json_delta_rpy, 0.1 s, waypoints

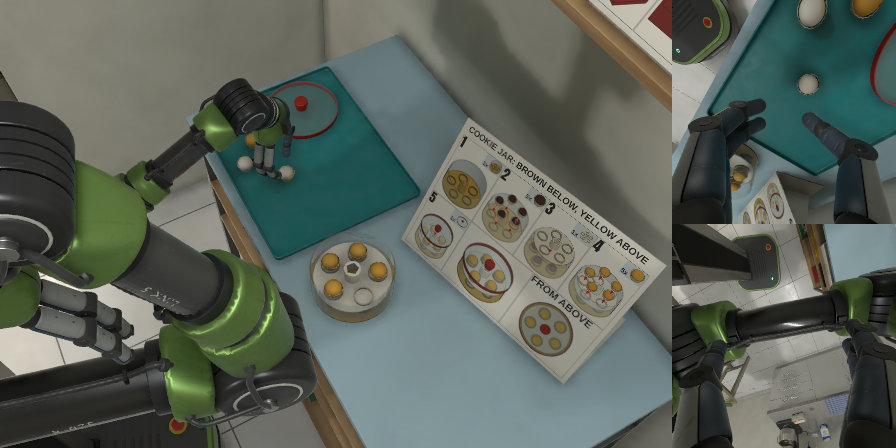R 276 -197 1496, 0 0 -100, 100 0 0, 126, tips 0 -75 146, 12 74 147, -12 74 147. L 511 418 932, 5 -5 -100, 58 81 -1, 39, tips 0 29 146, 12 -28 147, -12 -28 147. Base. Camera 501 -460 2037, 8 54 -84, 99 -17 -2

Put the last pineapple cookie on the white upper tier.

{"right": {"position": {"x": 0.0, "y": 0.5, "z": 0.0}, "rotation": {"roll": 0.0, "pitch": -0.1, "yaw": 0.0}}, "left": {"position": {"x": -38.6, "y": 116.4, "z": -25.9}, "rotation": {"roll": -4.4, "pitch": -6.2, "yaw": 3.7}, "thumb": {"thumb_x": 0.0, "thumb_y": 0.1, "thumb_z": 0.0}, "index": {"index_x": 0.0, "index_y": -0.2, "index_z": 0.0}, "middle": {"middle_x": 0.0, "middle_y": 0.2, "middle_z": -0.1}}, "base": {"forward": -0.2, "left": -0.5, "turn_left": 0.0}}
